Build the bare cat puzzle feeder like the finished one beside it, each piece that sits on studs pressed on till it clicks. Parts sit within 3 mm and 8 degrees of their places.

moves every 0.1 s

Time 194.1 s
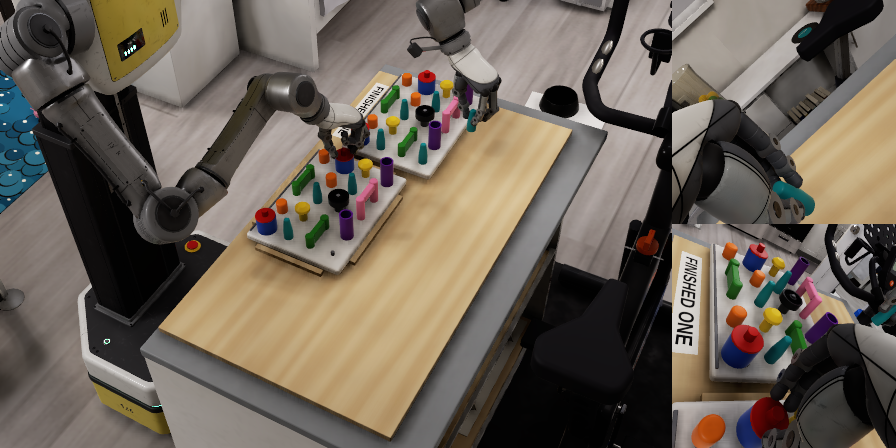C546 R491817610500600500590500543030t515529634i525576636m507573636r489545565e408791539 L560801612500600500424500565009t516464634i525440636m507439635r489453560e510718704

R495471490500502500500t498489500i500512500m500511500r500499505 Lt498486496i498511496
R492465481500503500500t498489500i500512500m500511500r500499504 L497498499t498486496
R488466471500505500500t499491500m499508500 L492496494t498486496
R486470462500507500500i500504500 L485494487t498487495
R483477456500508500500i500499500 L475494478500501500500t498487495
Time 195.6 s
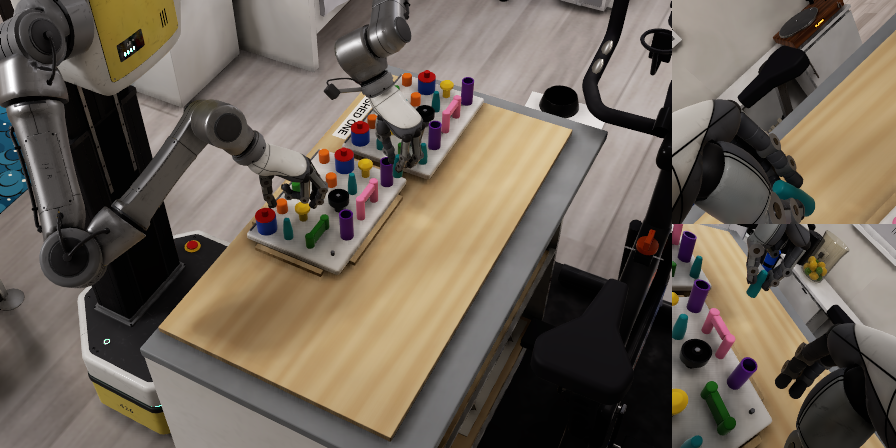C546 R466795547500600500600500498060t512513634i525589636m507589636r489544571e372782506 L517799575501600497428503569009t516464634i526440636m507439635r489453560e513719676

R482499451500511500500 L460502465499502499500t498487496
R481500451499510500500 L460505465499502499500t498487496
R481499452499510500500 L461507465499502500500t498487496
R482499454499509500500 L462512467499501500500t498487496
R484500458500508500500 L464516469499501499500t498487496m500502499
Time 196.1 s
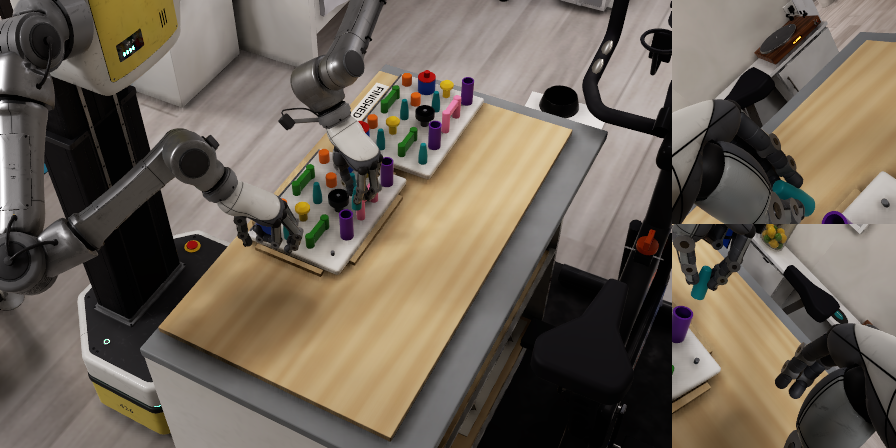C546 R456795521500600500598500480060t512513634i525589636m507589636r489544571e353777500 L496802556501600495430504571009t516464634i526440636m507439635r489453560e510724654

R488500466500506501500 L469523474499501499500t498487496
R491499477499505500500 L476527480499501500500t498487496
R495498488 L485526489t498487496
L493521496t498487496
L498512500t497487496
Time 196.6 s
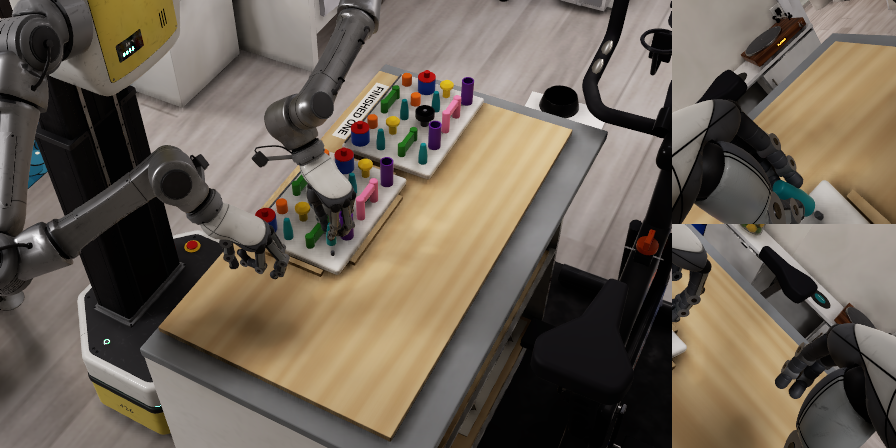C546 R452795510500600500596500473060t512513634i525589636m507589636r489544571e345774499 L484815547502600495431505572009t516464634i526440636m507439635r489453560e504734642

L499504501t497487496
Lt497487496
Lt497487496
Lt497487496
Lt498487496
R500499502 L500499502t498487496
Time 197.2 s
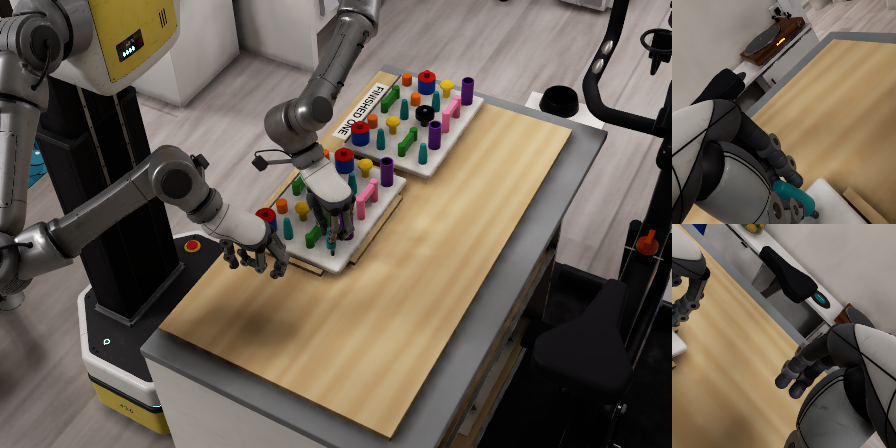C546 R452795510500600500596500473060t512513634i525589636m507589636r489544571e345774499 L484816547502600494431505572009t516464634i526440636m507439635r489453560e504735641

R500499503 L501498503t498487496
R500499503 Lt498487496
L500499502t498487496
Lt498487496
Lt498487496
L500501501t498487496
